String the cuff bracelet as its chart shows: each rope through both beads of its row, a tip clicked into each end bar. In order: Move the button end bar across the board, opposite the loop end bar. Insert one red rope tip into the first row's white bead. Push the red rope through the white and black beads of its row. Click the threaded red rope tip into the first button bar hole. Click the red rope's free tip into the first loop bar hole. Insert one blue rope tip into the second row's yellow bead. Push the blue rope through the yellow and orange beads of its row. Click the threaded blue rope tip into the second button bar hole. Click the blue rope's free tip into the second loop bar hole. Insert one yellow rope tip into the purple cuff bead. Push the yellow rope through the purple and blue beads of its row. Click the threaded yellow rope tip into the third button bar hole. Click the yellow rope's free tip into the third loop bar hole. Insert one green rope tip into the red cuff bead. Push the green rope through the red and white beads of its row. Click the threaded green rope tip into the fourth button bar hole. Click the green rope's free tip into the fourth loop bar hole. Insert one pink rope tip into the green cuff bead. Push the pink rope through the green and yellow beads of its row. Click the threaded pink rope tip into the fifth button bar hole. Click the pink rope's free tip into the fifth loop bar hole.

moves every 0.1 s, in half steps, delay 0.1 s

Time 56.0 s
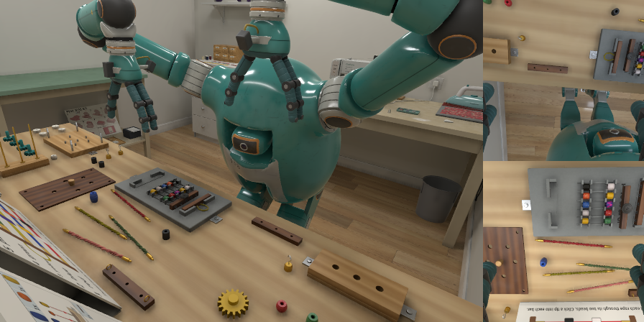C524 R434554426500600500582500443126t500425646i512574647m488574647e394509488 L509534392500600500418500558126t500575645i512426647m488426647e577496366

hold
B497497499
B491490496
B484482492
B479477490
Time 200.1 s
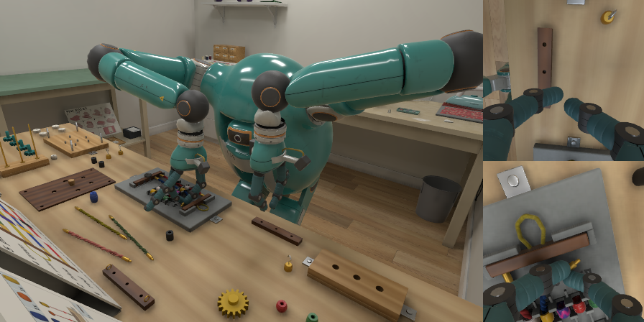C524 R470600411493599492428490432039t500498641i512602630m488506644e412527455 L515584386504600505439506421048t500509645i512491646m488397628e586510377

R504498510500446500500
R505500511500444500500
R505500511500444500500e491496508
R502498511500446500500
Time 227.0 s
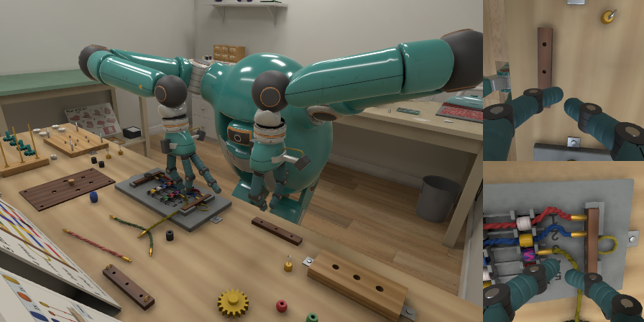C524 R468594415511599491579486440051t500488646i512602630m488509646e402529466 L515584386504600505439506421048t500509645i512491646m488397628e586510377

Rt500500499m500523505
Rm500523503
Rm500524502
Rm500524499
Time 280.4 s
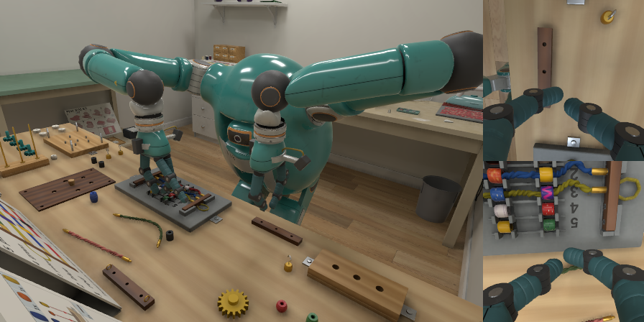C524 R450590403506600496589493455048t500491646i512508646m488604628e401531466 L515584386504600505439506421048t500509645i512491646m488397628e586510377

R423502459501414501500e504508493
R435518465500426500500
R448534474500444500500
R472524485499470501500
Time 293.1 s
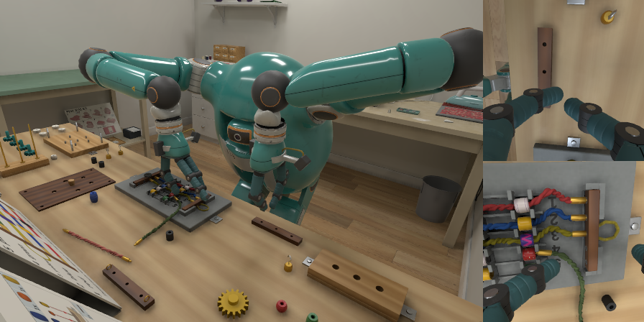C524 R465594412512599491579486440085t500488646i512576645m488603628e402530465 L515584386504600505439506421048t500509645i512491646m488397628e586509377

R501500499t500501500
R510506493t500502499
R517510486
R513516490t500502499
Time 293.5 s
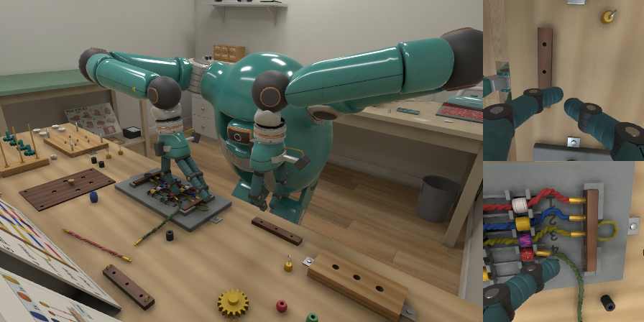C524 R467595411512599492579486440087t500489645i512582643m488603628e403531463 L515584386504600505439506421048t500509645i512491646m488397628e586509377

R504518496t500501499
R500518500t500501499
R499516501
R497512508
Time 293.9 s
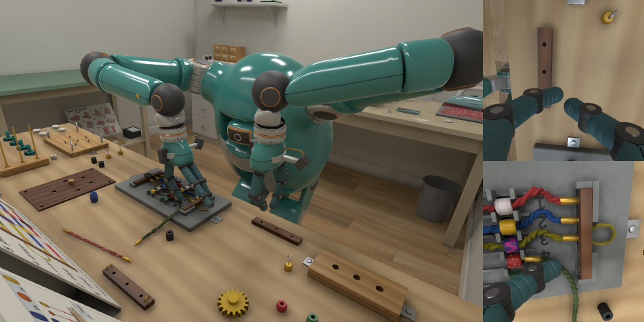C524 R468598410511599492579486440085t500490644i512582643m488603628e403533463 L515584386504600505439506421048t500509645i512491646m488397628e586509377

R493506513
R488502517
R488498517
R494486508
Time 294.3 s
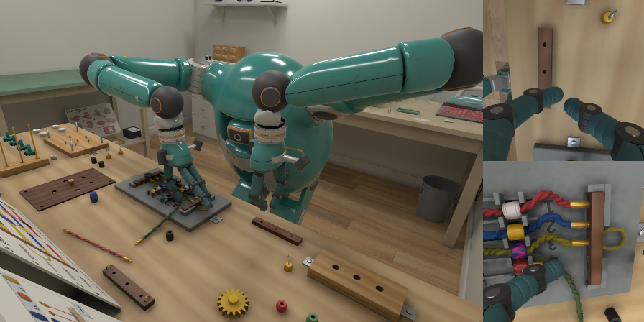C524 R466599413512599491579486440084t500492643i512582643m488603628e401534465 L515584386504600505439506421048t500509645i512491646m488397628e586509377

R500476500
R497474494
R493482493
R493492496
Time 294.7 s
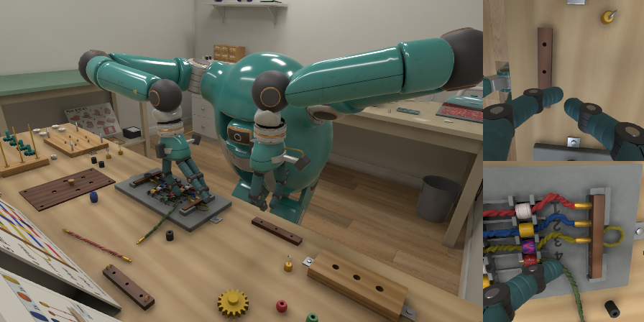C524 R465595413512599491579486440085t500491644i512582643m488603628e401531466 L515584386504600505439506421048t500509645i512491646m488397628e586509377

hold
hold
hold
R507504487
R512508478
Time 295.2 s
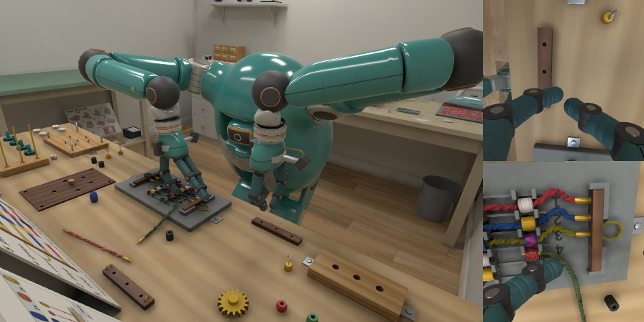C524 R464594412512599491579486440085t500490644i512582643m488603628e402532465 L515584386504600505439506421048t500509645i512491646m488397628e586509377

R509514483501500501500
R503518494
R499518499
R499516501
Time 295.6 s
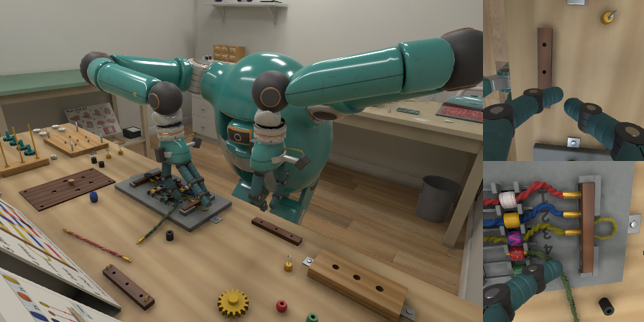C524 R466597409511599492579487440085t500490644i512582643m488603628e403534463 L515584386504600505439506421048t500509645i512491646m488397628e586509377

R500512508
R498504516
R497502520
R495500518
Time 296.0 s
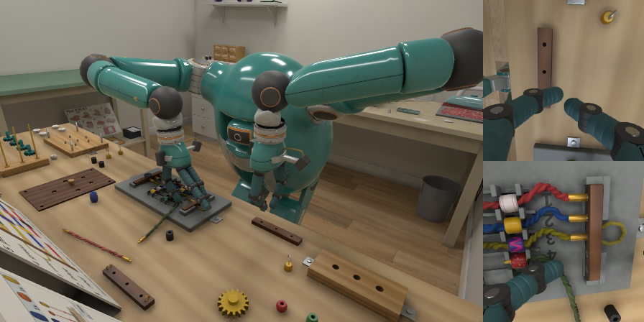C524 R466599411511599492579486440084t500491643i512582643m488603628e402534464 L515584386504600505439506421048t500509645i512491646m488397628e586509377

R498486510
R501474501e500482503
R499474496e501482501
R493484496e500488503
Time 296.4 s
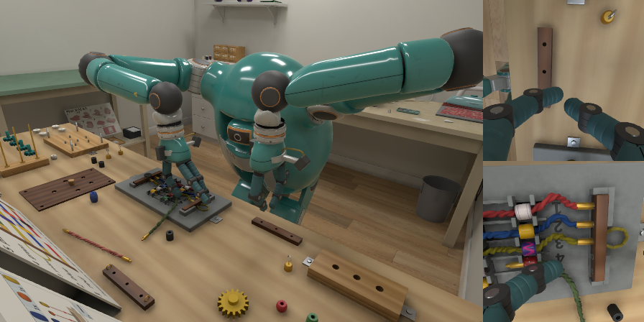C524 R465596413511599492579486440085t500491644i512582643m488603628e401532465 L515584386504600505439506421048t500509645i512491646m488397628e586510377

R493492496
hold
hold
hold
